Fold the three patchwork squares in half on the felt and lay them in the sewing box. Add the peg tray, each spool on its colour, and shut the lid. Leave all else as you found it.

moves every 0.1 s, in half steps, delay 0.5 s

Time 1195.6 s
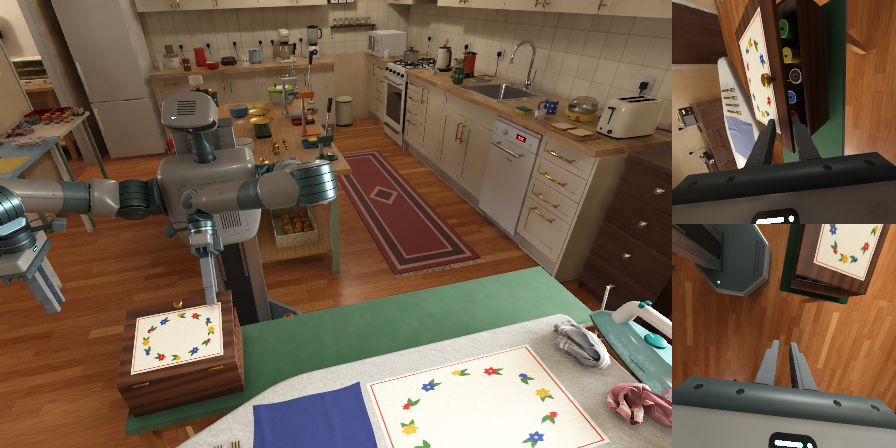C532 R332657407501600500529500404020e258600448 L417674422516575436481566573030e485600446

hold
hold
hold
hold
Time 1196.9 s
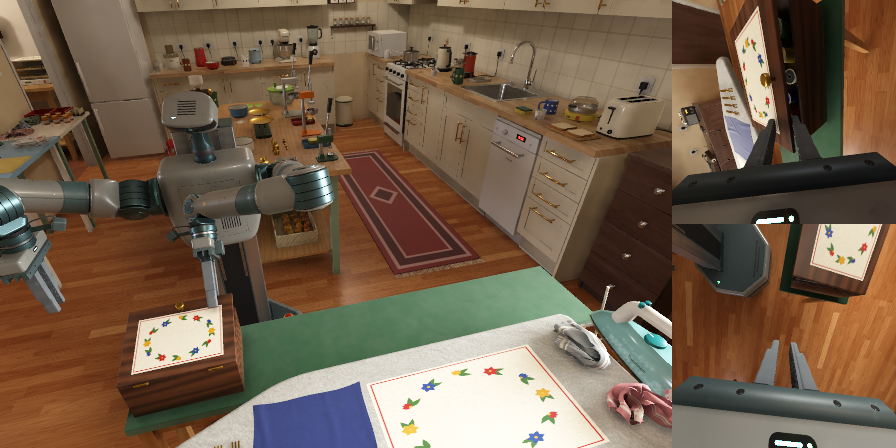C532 R332657407501600500529500404020e258600448 L416677423516574435482567572031e483602445

L498506515
L498506515
L500504514
L499502513
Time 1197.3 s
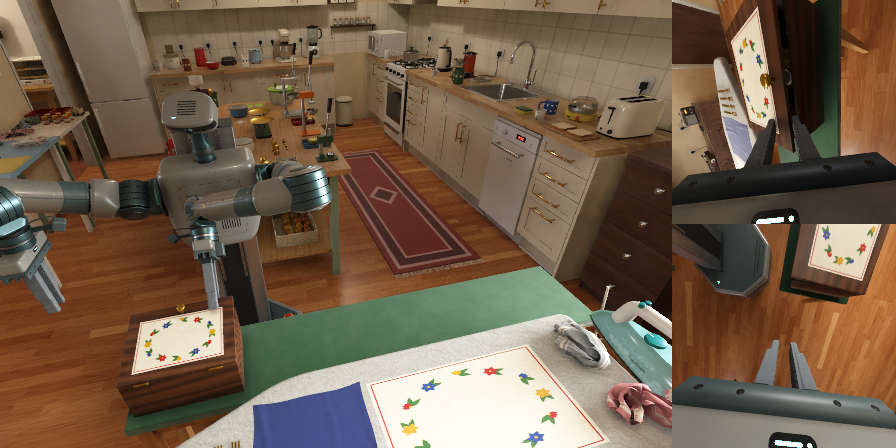C532 R332657407501600500529500404020e258600448 L416679424516574435482567572030e482602444

hold
hold
L500498504
hold
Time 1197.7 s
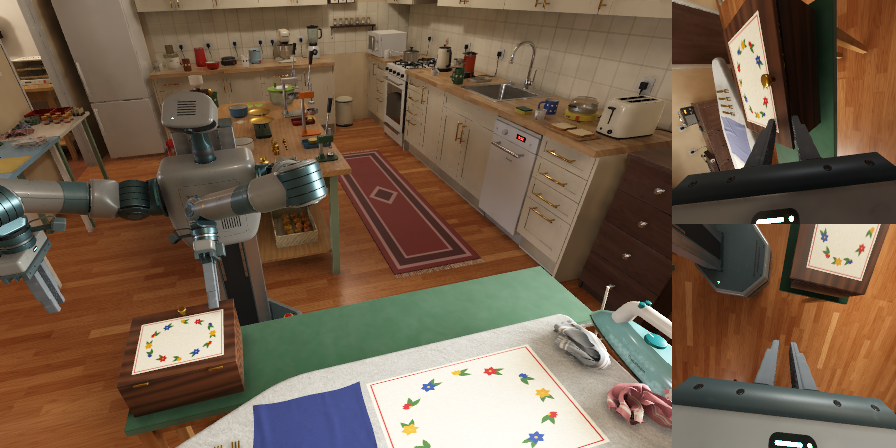C532 R332657407501600500529500404020e258600448 L416681426516574435482567572030e479599445

hold
R501498502500500500506 L501492509499500498505
R501498502500500500515 L499486517499500498512
L498478527
R500498504500500500511 L500472533500500500509
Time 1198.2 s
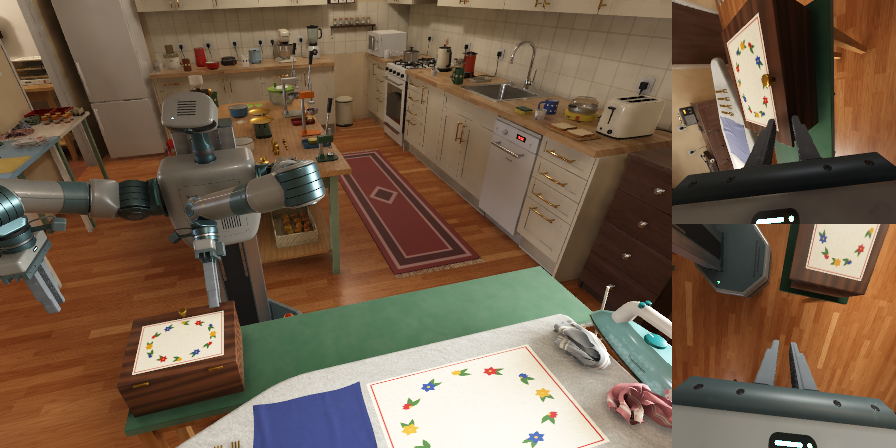C532 R332657407501600500529500404020e258600448 L415681427516574435482567572030e478599444

L512460537504500502500
R502498503500500500509 L524450537509500504509
L542444537515498505500
R504496502498500501507 L555444538518500505505
L565450539519500504500
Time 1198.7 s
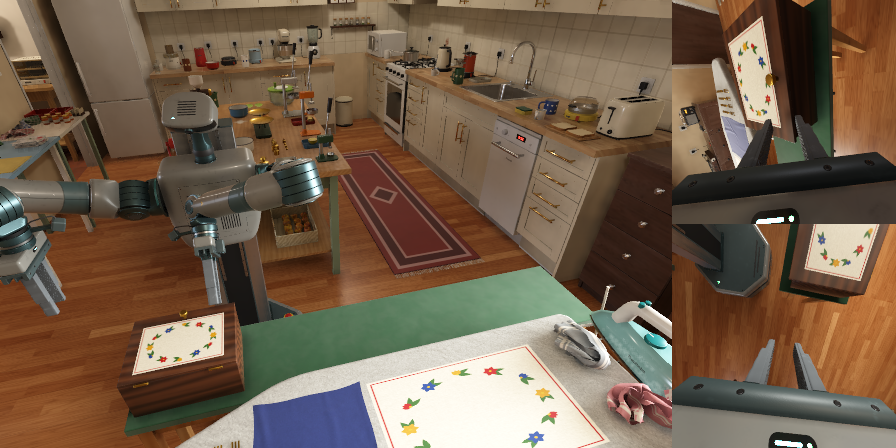C532 R332657407501600500529500404035e258600448 L415679429517574435482567572042e476598445

R501498502500500500507 L573456537520500506506
R501498502500500500500 L582462536522500505500
R499498503500500500506 L590466538522498505504
L596470539522500505500
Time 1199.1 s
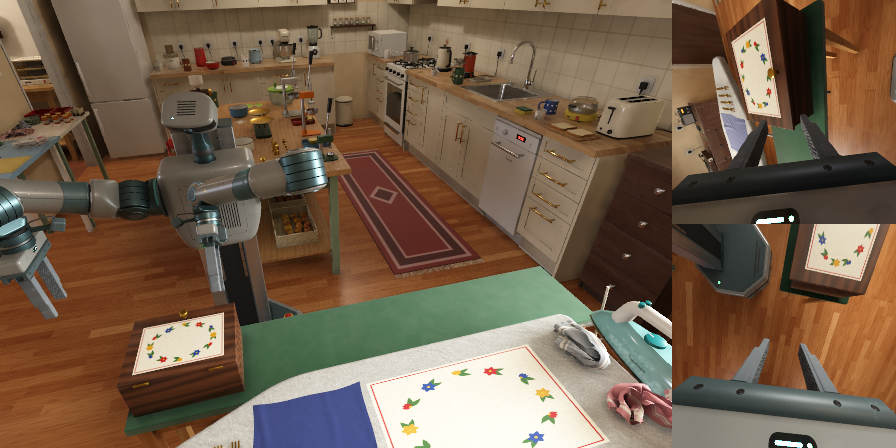C532 R332657407501600500529500404055e258600448 L418672435516577438481564574060e482592449

R502498503500500500504 L597474540520500506503
R502498503 L590476538519500504500
L581482534517500504500
L562486527513500501500
